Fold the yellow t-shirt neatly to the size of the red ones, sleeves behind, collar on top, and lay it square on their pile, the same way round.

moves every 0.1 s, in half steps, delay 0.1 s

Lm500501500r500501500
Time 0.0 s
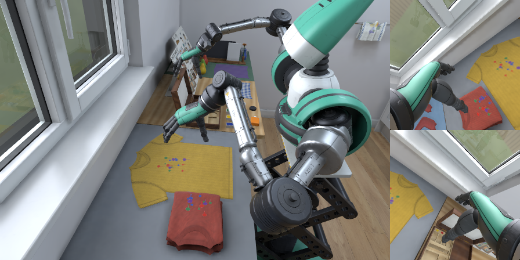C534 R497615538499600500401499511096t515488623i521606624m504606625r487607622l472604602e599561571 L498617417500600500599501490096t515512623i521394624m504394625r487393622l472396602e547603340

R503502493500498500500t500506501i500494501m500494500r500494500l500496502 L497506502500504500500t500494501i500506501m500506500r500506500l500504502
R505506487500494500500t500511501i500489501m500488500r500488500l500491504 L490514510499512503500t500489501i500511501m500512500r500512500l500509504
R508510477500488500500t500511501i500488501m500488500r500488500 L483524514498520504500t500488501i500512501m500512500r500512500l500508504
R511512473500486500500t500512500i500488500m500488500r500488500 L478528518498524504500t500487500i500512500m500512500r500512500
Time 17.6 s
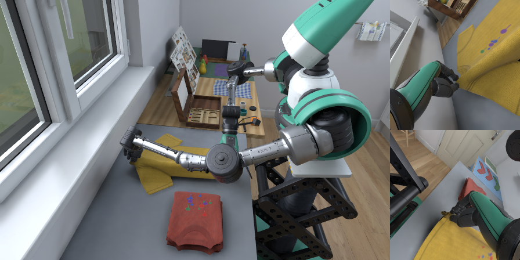C534 R542674448500600500493500400000t515539625i522551626m504550626r487547621l473549610e557617554 L446674455475597505493503400000t515454622i524444627m504458623r488453622l472451610e526621390

R502480513503494501500 L499480496501494502500
R504470519504492499500 L502470492501492502500
R504468524504490499500 L503466491500490500500
R504464527506490501500 L504464492502488499500
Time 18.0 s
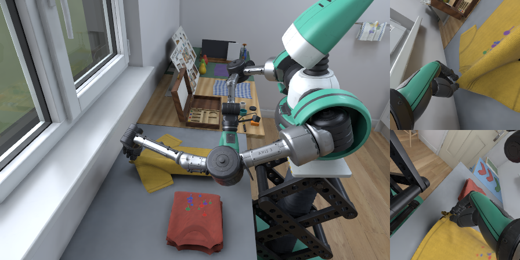C534 R543670451500600502497502400000t515539625i522551626m504550626r487547621l473549610e557613556 L446670454474597504496504400000t515454622i524444627m504458623r488453622l472451610e527620386

R503460529506488501500 L506460491503488501500e502490464
R503458532507488500500 L506458488501488502500
R503456532507486500500 L508456487501486502500
R502454535507486500500 L511456488502486499500
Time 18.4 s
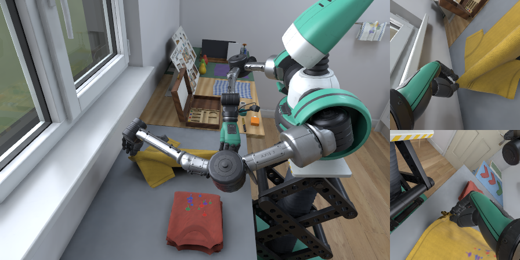C534 R543662457499600506505506400000t515539625i522551626m504550626r487547621l473549610e559608559 L447662452473596503505505400000t515454622i524444627m504458623r488453622l472451610e527618379

R503454539507484500500e511462519 L513452486503484501500
R504452541509484499500e512464521 L513450486503484501500
R505452543510484500500 L514450485503484501500
R504450544510482500500 L516450484503482501500
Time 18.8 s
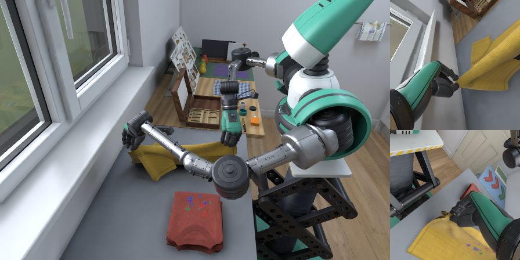C534 R544651466498599512517512402000t515539625i522551626m504550626r487547621l473549610e562601563 L450651448473596502518507402000t515454622i524444627m504458623r488453622l472451610e529617371

R503450547508480502500 L517450483503480501500
R504448548508478502500 L519448482503478501500
R503448549511476502500 L522446482503476501500
R500448553511474502500 L525446480503474501500e511478463
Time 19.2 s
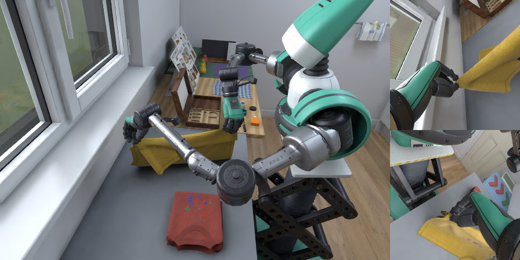C534 R545641476494598517532518407000t515540625i522551626m504551626r487547621l473549610e566596567 L454641445472596500533509406000t515454622i524444627m504458623r488453622l472451610e531614364

R497448556512474504500 L528448478503474501500
R493446561511474505500 L535448476504472502500
R490446563511472505500 L539446475504472502500
R487448565511470505500 L543448475504470502500
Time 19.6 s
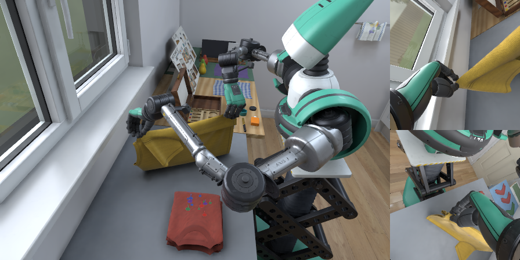C534 R544630488486597522548526416000t515540625i522551626m504551626r487547621l473549610e571592569 L460630440471596497550512414000t515453622i524444627m504458623r488453622l472451610e534610356

R486450563512470506500e517476507 L545450476504470502500
R482454561512470506500 L546454478504470502500
R482456559511470505500 L547454480504470502500
R482462554509470506500 L547460484504470502500
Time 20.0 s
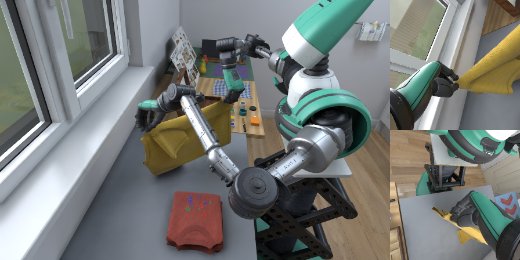C534 R541621500478594524562533428000t515540625i522551626m504551626r487547621l473549610e574588571 L469621436470595494565516425000t515453622i524444627m504458623r488453622l472451610e538607350

R481466547509470506500 L546466490504470502500
R482470544507472507500 L547470494503472501500
R481472540506474505500 L545472495501474502500
R482474537505476507500 L545474495501474502500
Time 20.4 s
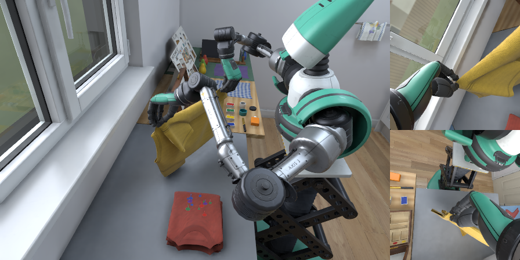C534 R537614509469592523573539444000t514540625i522551626m504551626r487547621l473549610e576587572 L478614433470595490578519441000t515453622i524444627m504458623r488453622l472451610e538605349

R481476535505476507500 L544476496501476504500
R480480534505476507500 L545478498501476504500
R480480531503478505500 L545482498501478502500
R481482528503480505500 L542482498501480502500
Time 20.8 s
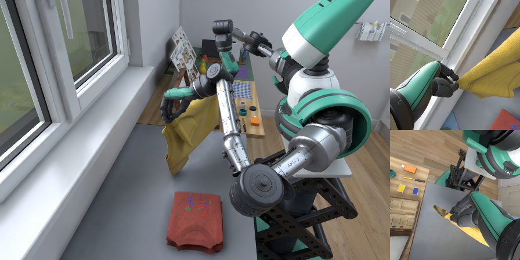C534 R532610516461590520580544459000t514540625i522551626m504551626r487547621l473549610e577586572 L487610433469594486587522455000t515453622i524444627m504458623r488453622l472451610e536603351

R481484528503480505500 L541484496499480503500e487484514
R480486524503480505500e507490503 L539486497499480503500e486484515
R482488523502482503500e508484502 L539488497501482502500e487482514
R484490519502484503500e508484502 L538490498501484502500e490472510
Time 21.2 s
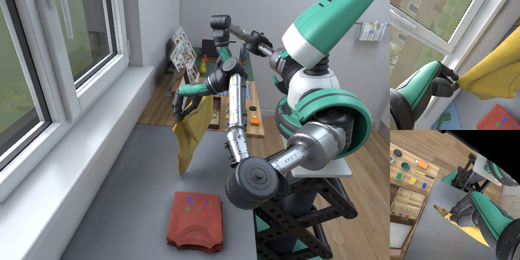C534 R528606522456588515583547471000t514540625i522551626m504551626r487547621l473549610e578584572 L496607432469594483592524468000t515453622i524444627m504458623r488453622l472451610e534600354

R484492516502486503500e506488501 L533492499499484503500e490464507
R485492513501486504500e506490501 L530492498499486503500e492462510
R485496513501486504500e503492501 L529494499500488500500e492472510
R488496508502490503500e503494501 L520496498500490500500e494482509
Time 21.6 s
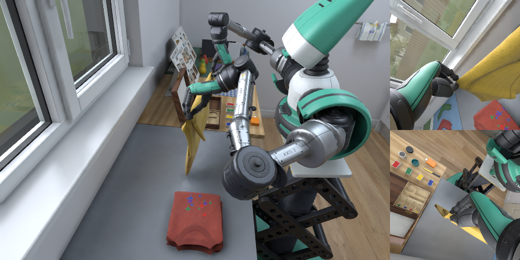C534 R525605525452587511585549480000t514540625i522551626m504551626r487547621l473549610e579582573 L502605431469593480594526478000t515453622i524444627m504458623r488453622l472451610e532593355

R495498503
hold
L500500500
hold
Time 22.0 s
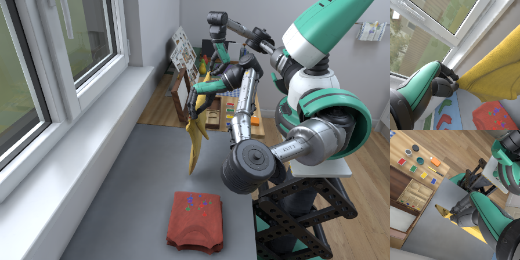C534 R523605526451587511585550483000t514540625i522551626m504551626r487547621l473549610e579582573 L504605431470593479595526481000t515453622i524444627m504458623r488453622l472451610e532592356

hold
hold
hold
hold
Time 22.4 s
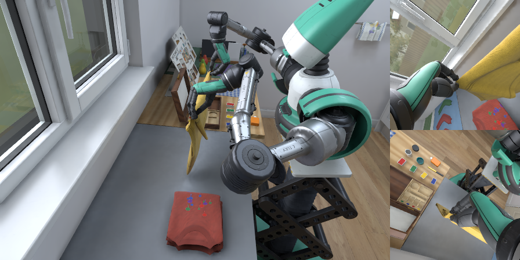C534 R523605526451587511585550483000t514540625i522551626m504551626r487547621l473549610e579582573 L504605431470593479595526481000t515453622i524444627m504458623r488453622l472451610e532592356

hold
hold
hold
hold
